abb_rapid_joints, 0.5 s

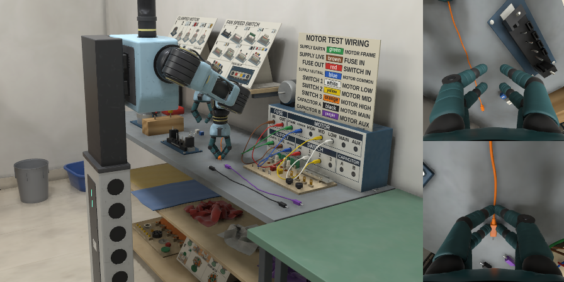R joints 61 -12 -94 61 63 -78 109, 401 130 815, 1 0 -100, 84 -54 1, 0, tips 18 -3 131, 19 7 132, -19 11 131, -19 -11 130. L joints 63 73 -76 113 78 -82 2, 416 318 922, 0 0 -100, -79 61 0, 19, tips 18 18 131, 19 -18 131, -19 -18 131, -19 18 131. Torso joints 746. Base. Camera -537 -1624 1437, 44 86 -27, 89 -45 1
T_ROB_R: MoveAbsJ [61.4,-11.7,-93.6,60.7,63.3,-78.4,108.6], vmax, fine, tool0;
T_ROB_R: g_MoveTo 0.0;
T_ROB_R: Set_thumb [18.3,-2.9,131.4];
T_ROB_R: Set_index [18.6,6.7,131.8];
T_ROB_R: Set_middle [-18.6,10.8,130.7];
T_ROB_R: Set_ring [-18.6,-10.6,130.4];
T_ROB_L: MoveAbsJ [62.5,72.9,-75.8,113.3,78.0,-82.1,2.4], vmax, fine, tool0;
T_ROB_L: g_MoveTo 19.3;
T_ROB_L: Set_thumb [18.2,17.9,131.0];
T_ROB_L: Set_index [18.6,-17.6,131.0];
T_ROB_L: Set_middle [-18.6,-18.5,131.3];
T_ROB_L: Set_ring [-18.6,18.2,131.0];
Set_torso [746.2];
Set_base [0.0,0.0,0.0];

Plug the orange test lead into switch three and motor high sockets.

T_ROB_R: MoveAbsJ [64.7,-11.0,-93.1,63.9,66.3,-80.8,110.0], vmax, fine, tool0;
T_ROB_R: g_MoveTo 0.5;
T_ROB_R: Set_thumb [18.3,24.5,112.6];
T_ROB_R: Set_index [18.6,-32.0,101.1];
T_ROB_R: Set_middle [-18.6,-26.0,104.0];
T_ROB_R: Set_ring [-18.6,25.7,104.8];
T_ROB_L: MoveAbsJ [62.6,72.9,-75.7,113.4,78.1,-82.2,2.5], vmax, fine, tool0;
T_ROB_L: g_MoveTo 19.1;
T_ROB_L: Set_index [18.6,-18.2,131.1];
T_ROB_L: Set_middle [-18.6,-18.0,131.3];
T_ROB_L: Set_ring [-18.6,18.0,130.9];
Set_base [0.0,0.1,0.0];
